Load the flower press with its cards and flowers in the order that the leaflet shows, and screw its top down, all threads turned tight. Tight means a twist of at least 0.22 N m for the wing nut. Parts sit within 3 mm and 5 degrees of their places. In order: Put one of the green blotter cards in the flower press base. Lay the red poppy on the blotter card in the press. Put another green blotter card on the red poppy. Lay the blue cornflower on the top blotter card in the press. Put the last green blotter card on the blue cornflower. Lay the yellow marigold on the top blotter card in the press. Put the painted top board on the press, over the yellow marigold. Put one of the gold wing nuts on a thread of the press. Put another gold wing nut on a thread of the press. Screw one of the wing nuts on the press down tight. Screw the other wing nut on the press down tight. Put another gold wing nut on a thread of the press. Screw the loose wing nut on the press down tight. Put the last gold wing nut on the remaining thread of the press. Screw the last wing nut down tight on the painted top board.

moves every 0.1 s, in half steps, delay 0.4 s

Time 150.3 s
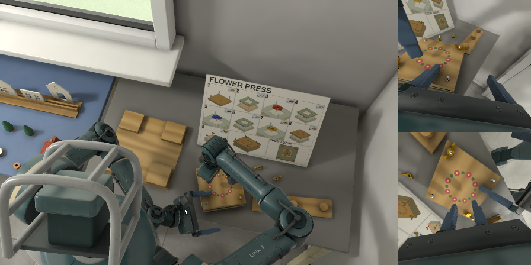C565 R509817368500600500455500411033e557750311 L514825338585547523524504403110e423789386

R491500508500474500500
hold
hold
hold
hold
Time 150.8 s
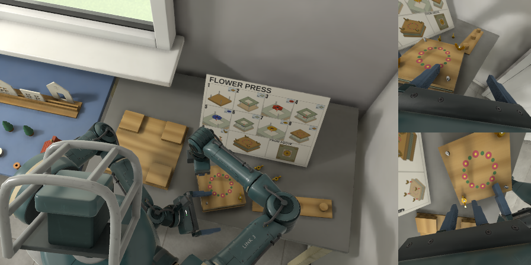C565 R502817373500600500511500401033e552750317 L514825338585547523524504403110e423789386

hold
hold
R502504501
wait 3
R502506501500502500489
R504512501
R504520499500504500500
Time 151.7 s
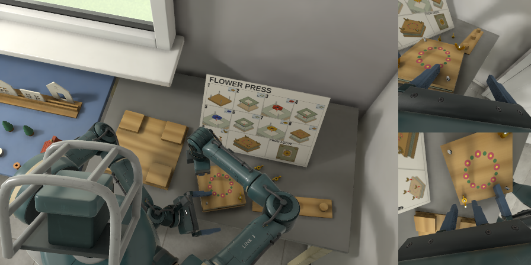C565 R502817373500600500511500401033e552750317 L514825338585547522523504403110e423789386

R504524499500504500500
R504524499500504500500
R502522501
R502518501
R499512502500500500487
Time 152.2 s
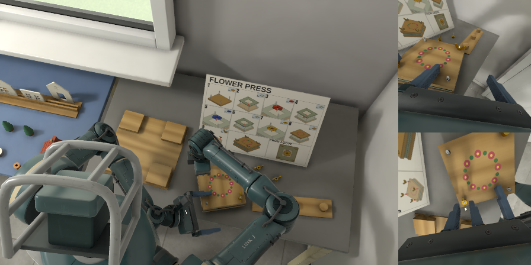C565 R503820373501600500509500400022e552752317 L514825338585547523523504403110e423789386

R501508503
R500506500
hold
hold
hold
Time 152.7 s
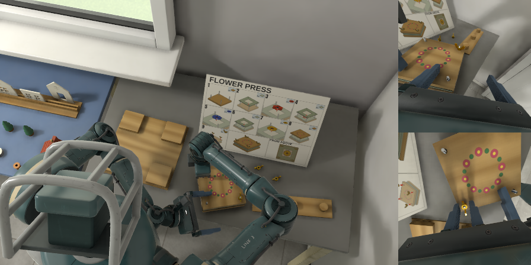C565 R503824373501600500508500400013e552754317 L514825338585547523523504403110e423789386

R500504500499506502500
R500504500499516502500
R500504500500534500500e500498500
R500504500500554500500
R502504501500578500500
R502504501500596500500
R502504501498606499500
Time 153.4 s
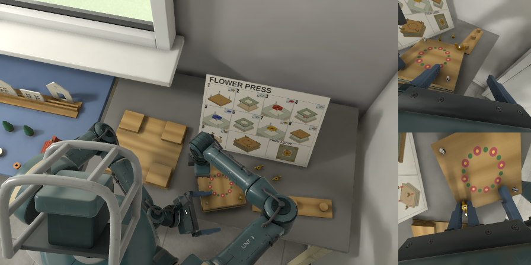C565 R503824373500600500503500400012e552754317 L514825338585547523523504403110e423789386

R502504501498610499500e499512497
R502504501500610500500
R501504503501610498500
R503504503501610498500
R503504503500610500500e497516495
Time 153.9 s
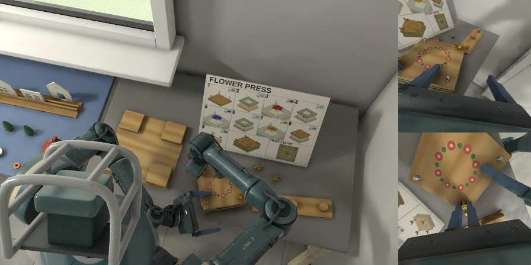C565 R503824373500600500436500423012e552757316 L514825338585547523524504403110e423789386

R504504501500610500500
R504504501500610500500
R506504502501608498500
R506504502499610497500e497516495
R506504502498610499500
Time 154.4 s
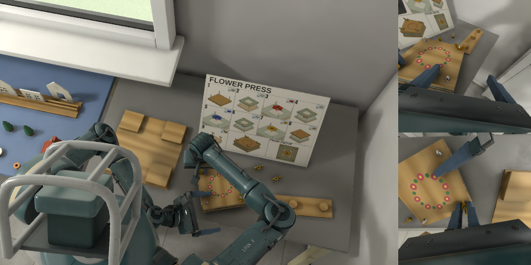C565 R503824372500600500402500521012e551761314 L514825338585547523524504403110e423789386

R506504502499610497500
R506504500499610497500
R506504500499606497500e496518492
R506504500499586497500
R506504500499560497500
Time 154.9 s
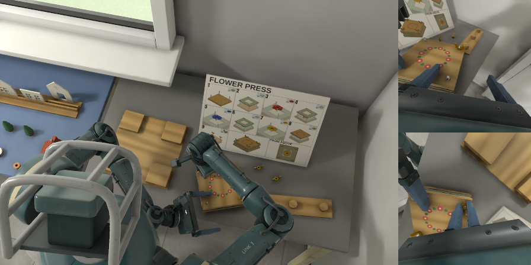C565 R502824373499600500463500593012e550767313 L514825338585547523523504403110e423789386

R507504498498532499500
R507504498500512500500
hold
R507504498499502497500
hold
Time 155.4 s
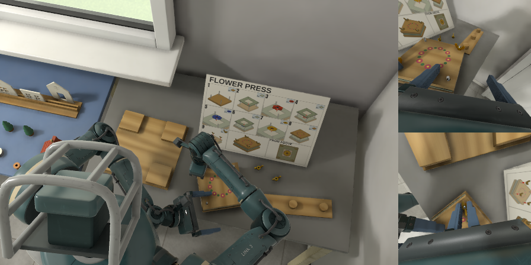C565 R502824373500600500535500593012e548770312 L514825338585547522523504403110e423789386

hold
R502502501500500500500
hold
hold
hold
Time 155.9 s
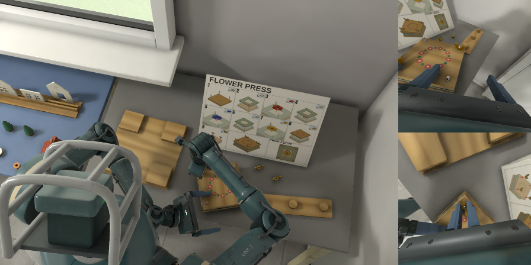C565 R502824373500600501538500593012e548770312 L514825338585547522523504403110e423789386

R504502499498480499532
R507504498498456499500
R506504500500426500500
R502502501500404500500
R499500502499392502500e508474509
R499500502499388502500
R501500503499388502500
R502502501499390502500
